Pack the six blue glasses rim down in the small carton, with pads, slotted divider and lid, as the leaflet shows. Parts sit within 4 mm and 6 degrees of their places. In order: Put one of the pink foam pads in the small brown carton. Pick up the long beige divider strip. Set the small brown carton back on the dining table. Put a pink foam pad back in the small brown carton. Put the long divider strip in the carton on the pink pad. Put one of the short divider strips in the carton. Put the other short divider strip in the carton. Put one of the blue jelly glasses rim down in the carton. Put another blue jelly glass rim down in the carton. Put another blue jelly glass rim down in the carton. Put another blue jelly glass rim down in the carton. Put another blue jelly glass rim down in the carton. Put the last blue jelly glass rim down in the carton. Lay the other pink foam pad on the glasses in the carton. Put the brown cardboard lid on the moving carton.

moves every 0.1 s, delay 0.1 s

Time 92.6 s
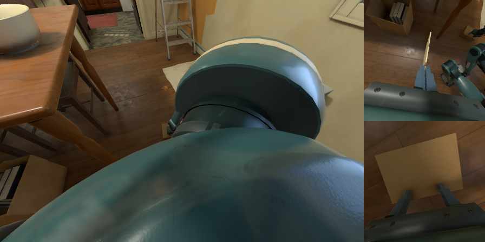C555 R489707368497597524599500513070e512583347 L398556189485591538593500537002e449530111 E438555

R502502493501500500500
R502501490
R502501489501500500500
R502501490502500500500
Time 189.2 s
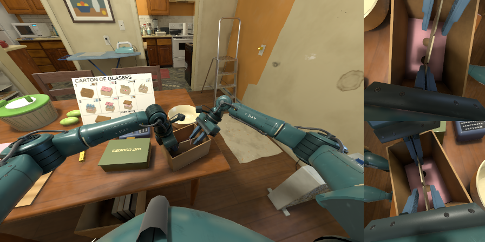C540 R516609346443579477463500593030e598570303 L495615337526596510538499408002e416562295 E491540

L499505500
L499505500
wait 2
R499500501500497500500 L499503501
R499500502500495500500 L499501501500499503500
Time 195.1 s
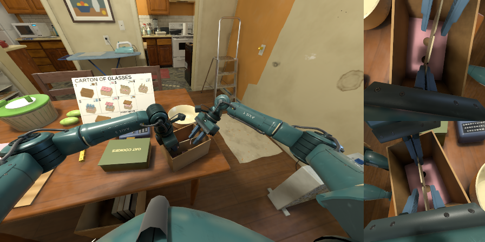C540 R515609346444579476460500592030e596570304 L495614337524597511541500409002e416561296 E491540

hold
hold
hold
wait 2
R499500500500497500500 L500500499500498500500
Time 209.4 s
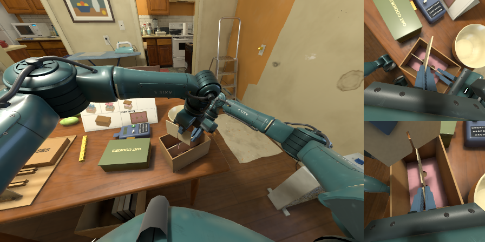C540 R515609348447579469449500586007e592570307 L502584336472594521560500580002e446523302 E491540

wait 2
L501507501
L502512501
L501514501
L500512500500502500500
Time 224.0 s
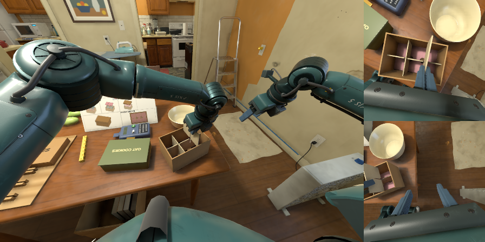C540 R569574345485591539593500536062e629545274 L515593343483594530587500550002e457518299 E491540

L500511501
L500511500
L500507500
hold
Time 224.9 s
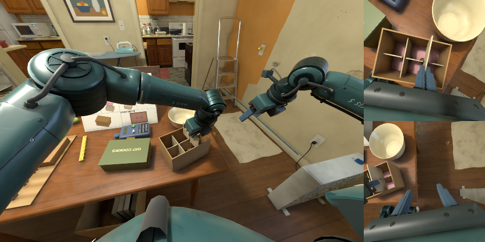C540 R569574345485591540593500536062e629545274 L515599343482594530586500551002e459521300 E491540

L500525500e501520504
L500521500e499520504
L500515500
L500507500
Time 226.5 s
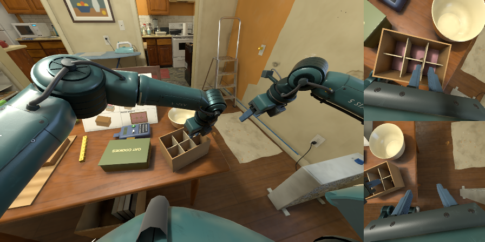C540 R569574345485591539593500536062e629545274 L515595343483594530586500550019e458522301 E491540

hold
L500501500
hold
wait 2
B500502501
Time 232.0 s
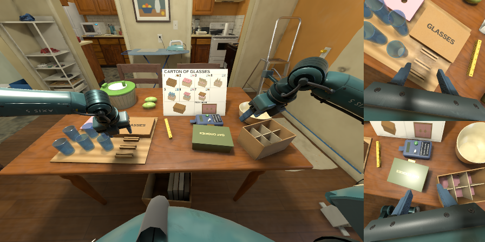C540 R569574345485591539593500536062e629545274 L433598346488593535595500531066e390519277 E491540

L451503502501504500500e476517474
L466502501e483515481
L484501501
L495499501500500501500
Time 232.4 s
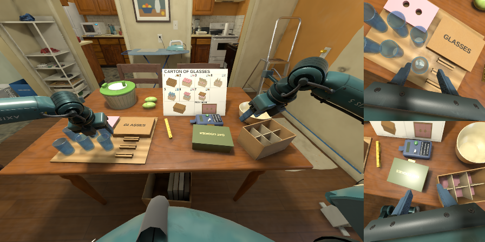C540 R569574345485591539593500536062e629545274 L414599347491593536597499526066e380524267 E491540

hold
hold
hold
hold
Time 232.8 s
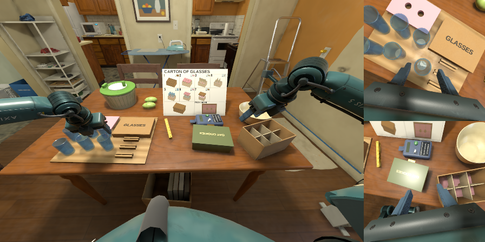C540 R569574345485591539593500536062e629545274 L412599347490593536597500526066e380524266 E491540

hold
L498511502
L495522504
L496525505
L498520506
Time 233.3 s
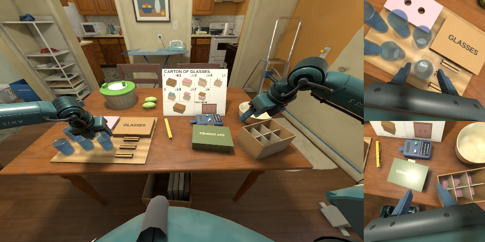C540 R569574345485591539593500536062e629545274 L411605348490593536597500526066e380526268 E491540

L499518505
L498517504
L499511502
hold
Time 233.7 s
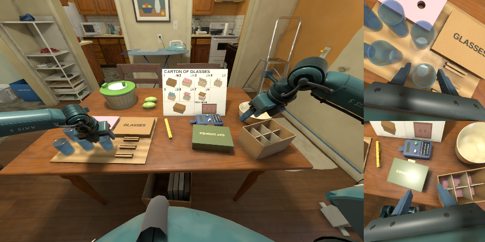C540 R569574345485591539593500536062e629545274 L410612350490593536597500526066e381530270 E491540

hold
hold
L500500500500500500476
hold
hold
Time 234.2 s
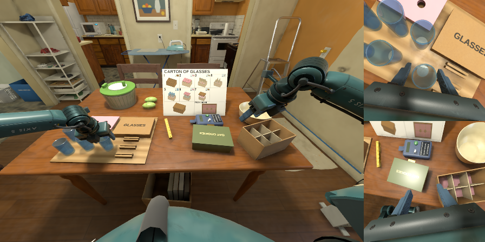C540 R569574345485591539593500536062e629545274 L410613350490593536597500526061e381531271 E491540

hold
R498500500499500501500 L500496500
R485501497496501507500 L500477500
R472501494492503513500 L500457500500500499500e497481490
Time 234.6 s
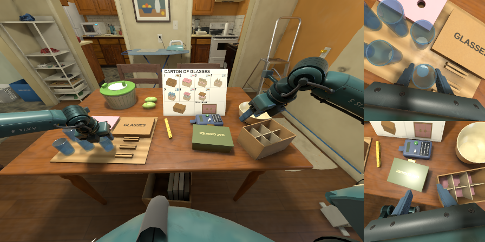C540 R569574345485591539593500536062e629545274 L410612350490593536597500526051e381530271 E491540

R466501493489503516500 L502453500500500494500
R465500493489503516500 L503463499500500488500
R465500493489503516500 L505472500500500484500
R465500493490503516500 L507476499500501482500
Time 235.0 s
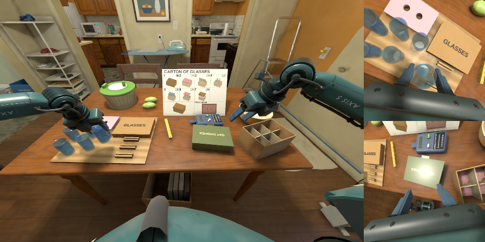C540 R555574343467590528592525530062e626548279 L411595350498593536596492526051e379525265 E491540

R465500493489503517500 L512480498499501481500
R465499493489503517500 L516484496499500480500
R466499494490503516500 L521489495500500480500
R466499493490503516500 L525492493500500480500
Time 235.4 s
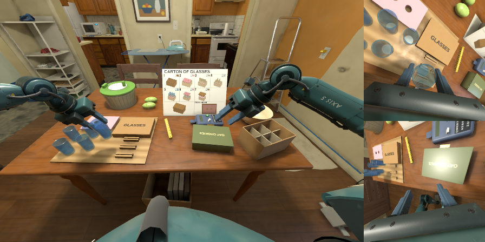C540 R540574340446583516584551520062e623552284 L416586349524590535590466526051e376527260 E491540

R466499493489503516500 L527494492500500481500
R466499494489504516500 L527493492500500481500
R466498494490504517500 L528493492500500480500
R466497494490503517500 L527493492499500480500
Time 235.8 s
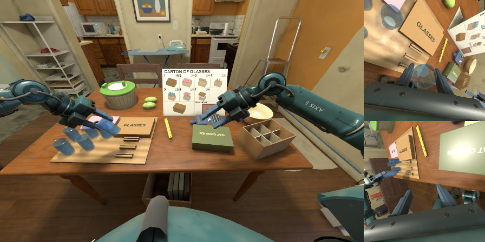C540 R526574337429570507570571507062e620557287 L427583346548580536577442526051e373532257 E491540

R467498494490503516500 L527492492499501481500
R467498495489503516500e490514506 L527492492500501481500
R467497494489503517500 L526492492500500480500
R467497495490503517500 L526492492500500480500
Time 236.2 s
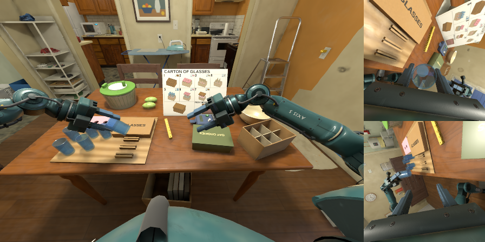C540 R511573335414551501551586492062e616563290 L438580342569563535558423527051e372537254 E491540

R467497495490503516500 L526491492500500480500
R468497496490503516500 L525491492500500480500
R468497496489504516500 L525491492500501481500
R468497497489504516500 L525491492500501481500
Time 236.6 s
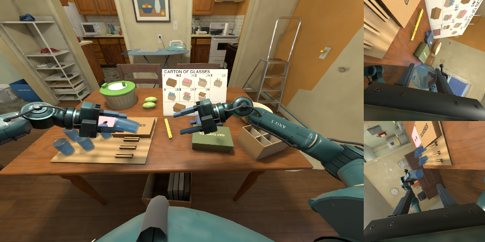C540 R497572333404528499528593476062e610572292 L449576339584541535533409527051e371543253 E491540

R468496498489503516500 L525490492500500480500
R470496500491503516500 L522491493499500481500e502518500
R480497500494502511500 L515494495499500487500e502512501
R491499500497501505500 L507497498500500494500e501505501
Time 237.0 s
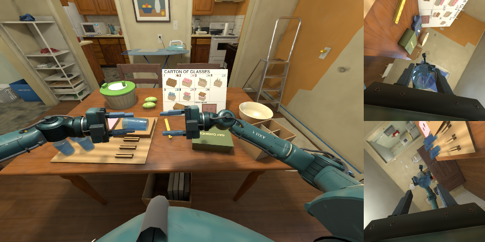C540 R483570333400505501504592461062e600584293 L460573336592516534506404528051e372551253 E491540

L503498499
R499500500 L502499499500500499500
hold
L500500500
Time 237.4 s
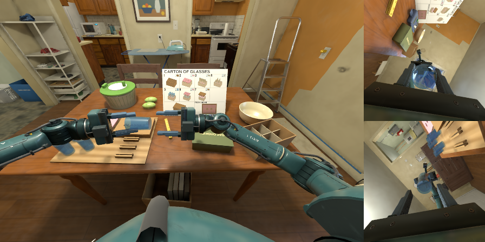C540 R481570333400500502500591458062e598586292 L462572335593511535501404528051e372552253 E491540

hold
hold
hold
R491499497500501500500
R482497495
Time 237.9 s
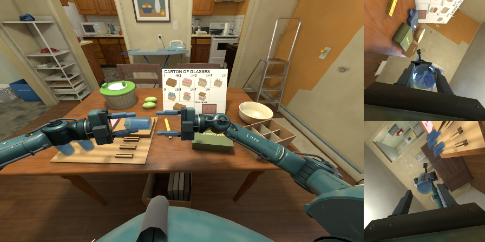C540 R481570333400501502500591459062e597586292 L462572335593511535501404528051e372552253 E491540

R480498496
R484500499
R491500500
hold
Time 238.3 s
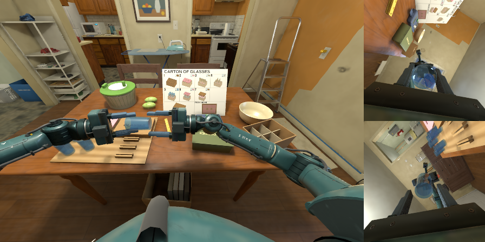C540 R473569331400500502499591458062e593585296 L462572335593511535501404528051e372552253 E491540

hold
R500501500500500500472
hold
R500500500
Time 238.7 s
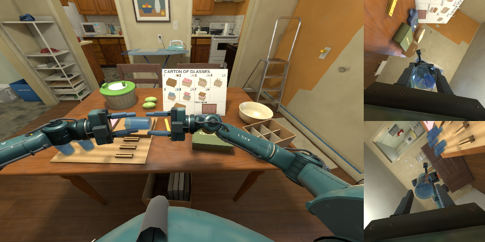C540 R473569331400500503499591459052e593585297 L462572335593511535501404528051e372552253 E491540

hold
hold
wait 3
L500500500500500500515
hold
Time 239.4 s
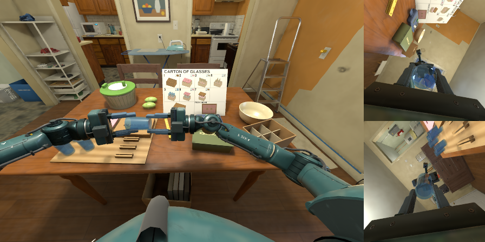C540 R473569331400500503499591459043e593585297 L462572335593511535501404528051e372552253 E491540

hold
hold
R509500501500500498500 L490501500500500501500
R525500503499500496500 L472503501500500503500
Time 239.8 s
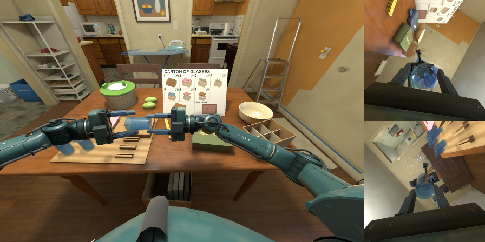C540 R473569331400501502500591459043e593585297 L462572335593511535501404528066e372552253 E491540

R540501506499500492500 L463506503500499508500
R549503511500500487500 L468510504499499514500
R553504514500499483500 L474513505498499518500
R555504515500499482500 L475514505498498519500
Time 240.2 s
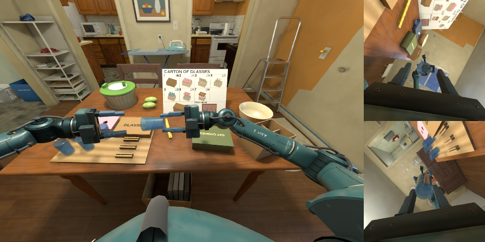C540 R488570334401513503511590458043e605578293 L449574336591522535512405528066e371549249 E491540

R556504516500500482500 L474513505499498518500
R556504515500500482500 L474513505499498518500
R557504515500500482500 L473513505499498519500
R557504516500500481500 L473513505499498519500
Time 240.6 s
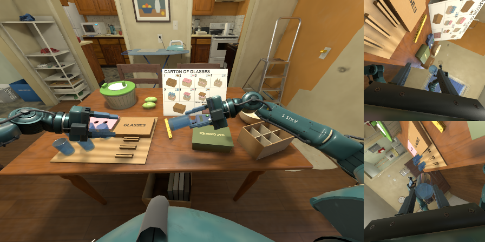C540 R511572340408539502534584457043e616564289 L438580338581545537536412531066e370543248 E491540

R557504516499500481500 L473512505498498519500
R557504516499500482500 L473512505498498519500
R558504515500499482500 L473512505499498519500
R558503515500499481500 L473512505499498518500e502488504
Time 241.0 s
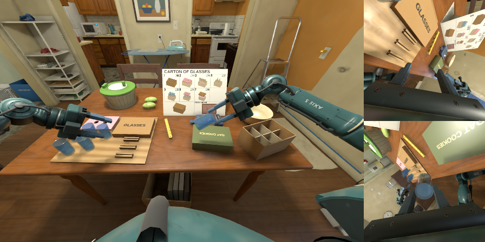C540 R539574347423564502557570456043e622554285 L425586341562569538560428534066e370538249 E491540

R558503516500500481500 L472512505498498518500e502489505
R558504516500500481500 L472511505499498519500
R558504515500500481500 L472511504499498519500
R558503515499500481500 L472510504499498519500
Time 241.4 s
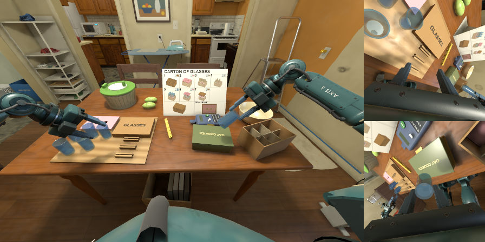C540 R561575352441581502572554457043e622551285 L415590343543582538575444536066e371535250 E491540

R559502516499500481500 L472510504498498519500
R559502516500499481500 L472510505498498518500
R559502515500499481500 L471509505499498518500
R559502515500500481500 L471509504499497519500
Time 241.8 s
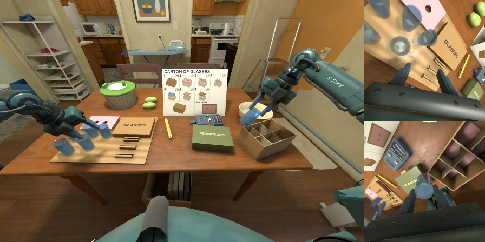C540 R586576358464593501584532456043e621548288 L403594345518591537586467539066e372533253 E491540

R558504515500500481500 L472509504499498519500
R557510515500500481500 L472509504499498519500
R545512512500500484500 L476506504499498515500e504495508
R526509507500500490500 L486503502499499508500e503496506
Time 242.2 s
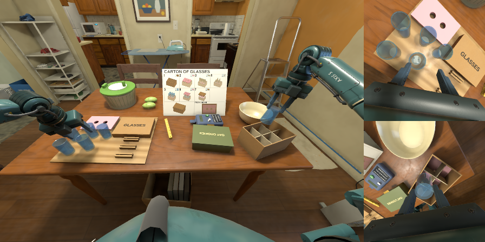C540 R610578364490600500589509456043e618545292 L390598346491593536590492542066e373532257 E491540

R510505503 L494501501500500504500e501499502
R502502501 Le501499502
R501501501500499499500
hold
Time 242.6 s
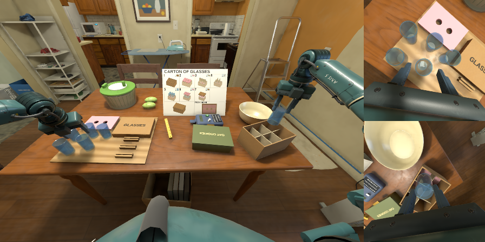C540 R617581366499600500590501456043e617545293 L387599347483592535590500543066e374531258 E491540

hold
hold
R501508498500501500500 L499511503
R503518497 L497521506
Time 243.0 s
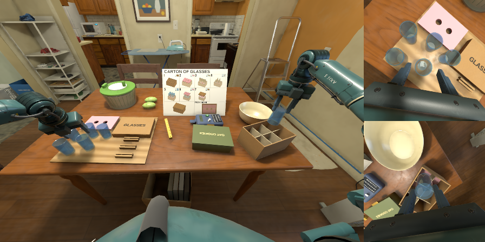C540 R618581366500600500590500457043e617545294 L387599347483592535590500543066e374531258 E491540

R503524498 L497523506
R501526499 L498519505
R500530498 L498518504
R499532498 L498517503
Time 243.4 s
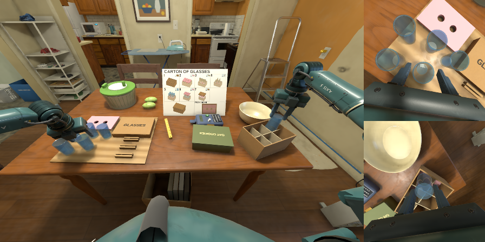C540 R618592365500600500590500456043e619548292 L386609350483592535590500543066e375534262 E491540

R499527498 L499510502
R500519499
R501514501 L500500500
R500511502
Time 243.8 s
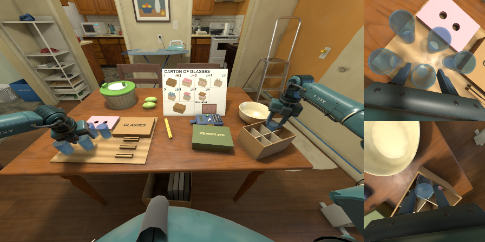C540 R618602365500600500590500456043e619551290 L385612350483592535590500543066e376535263 E491540

R500506501
hold
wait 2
R500500500
R500500500500500500510 L500500500500499500476
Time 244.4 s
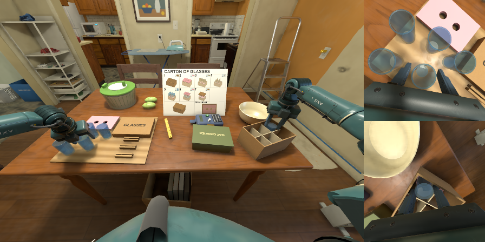C540 R618605365500600500590500456043e619552290 L385612350483592535590500543066e376536263 E491540

R500500500500500500505
L500500500500500500500
R500500500
hold
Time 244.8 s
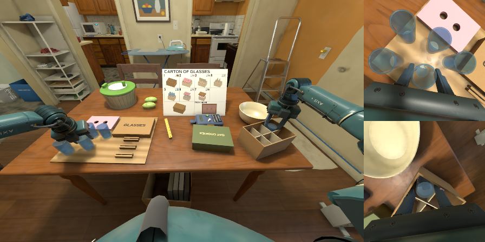C540 R618605365500600500590500456048e619552290 L385612350483592535590500543051e376536263 E491540

hold
R501488500500500502500 L500488500
R503467501501499504500 L500465500
R504455500503497507500 L501450500500500497500
R502456498505495512500 L503451499500500491500e497484490
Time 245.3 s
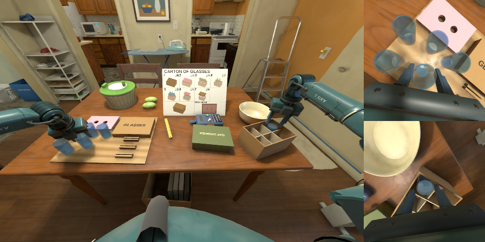C540 R619598365497600500590503457048e619550290 L385606350483592535590500543051e376533261 E491540

R488467496506494515500 L508460499499500485500
R468480492507494516500 L514468498499500482500
R453490488507494516514 L524478496500500481500
R447493487507494516500 L534487495500501481500
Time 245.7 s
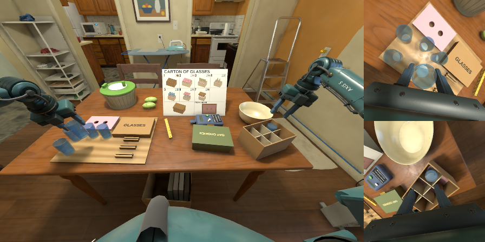C540 R613584363477597508591524465048e623547286 L388588350501594534588483544051e374529258 E491540

R445494486506493516500 L541493494500501481500
R444494486506493517500 L543494494500500481500
R444494486507494517500 L544494494500500480500
R445494486507494517500 L544493494500500480500
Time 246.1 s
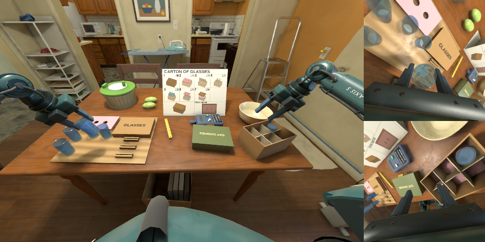C540 R590581358455588514585547478062e627548278 L405584347527590534581460543051e373531255 E491540

R445494486507494517500 L543494493499500481500
R445493486507493517500e504499491 L542493493499500481500
R445493485506493516500e502498496 L542492493500501480500
R445492485507494516500e500502499 L542492494500501480500
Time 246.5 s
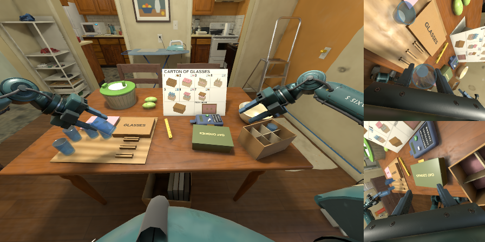C540 R567578352434573517573568491062e629548273 L423581345551579534566439544051e372534255 E491540

R445492485507494517500e499506501 L542493494500500480500e500506501
R446493485507493517500 L543492493500500481500
R446493485507493517500 L542491493500500481500
R446492485507494516500 L541491493500501480500
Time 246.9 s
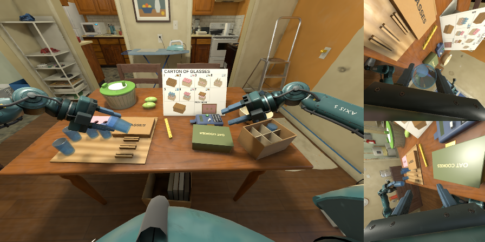C540 R544575346417554516555583505062e629550273 L441578342572561534545422544051e372537255 E491540

R446492484507494516500 L541491494500500480500
R447491484507494516500 L541491494500500480500
R448491484507494516500 L541490493500500480500
R448491484507494516500 L540490493500500480500
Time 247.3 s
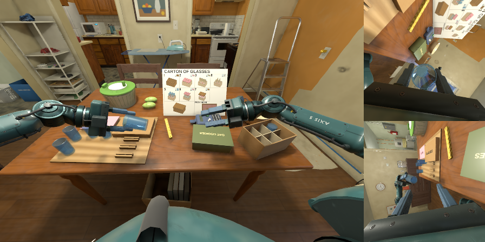C540 R521571339406532512533592519062e625558279 L459574339586538533521413544051e373544257 E491540

R448493486507493516500 L531492495500500484500
R448494491506493516500 L518496497500501491500
R458495495505495513500 L507498498
R475497498503498508500 L502499499500500499500
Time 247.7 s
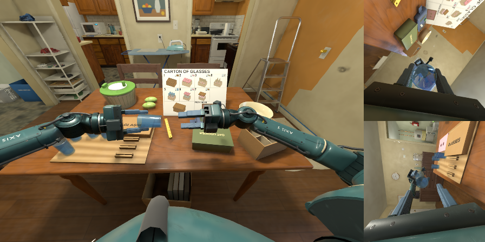C540 R498568334400508504509595531062e613573287 L472571337593518533502410544051e375552260 E491540

R491499499
R497500500501500501500
L500500500
hold
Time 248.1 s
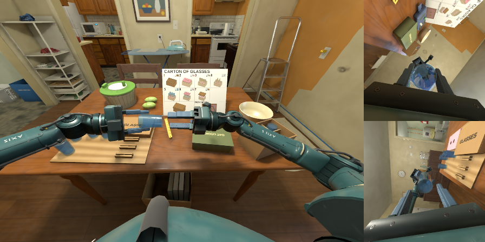C540 R491567333400500502501594534062e607579290 L473571337593518533501410544051e375552260 E491540

hold
hold
R492501499
R484502499
R482501499
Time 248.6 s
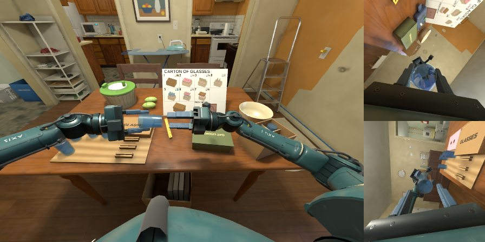C540 R490568333400500502501594534062e606579290 L473571337593518533501410544051e375552260 E491540

R486500500
R492500500
hold
hold
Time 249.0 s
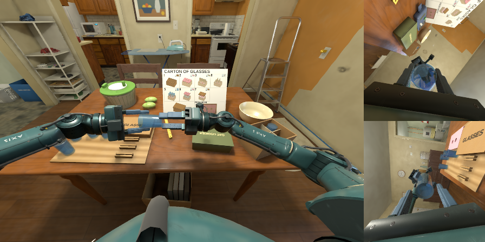C540 R484568333400500502501594534062e603580294 L473571337593518533501410544051e375552260 E491540

R500500499500500500472
hold
R500500500
hold
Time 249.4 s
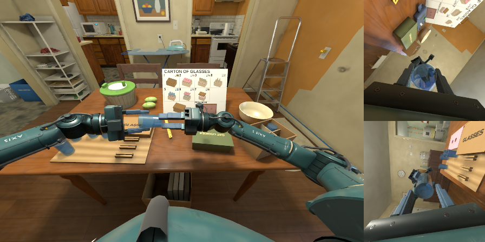C540 R484568333400500502501594534052e603580294 L473571337593518533501410544051e375552260 E491540

hold
hold
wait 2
L500500500500500500515
hold
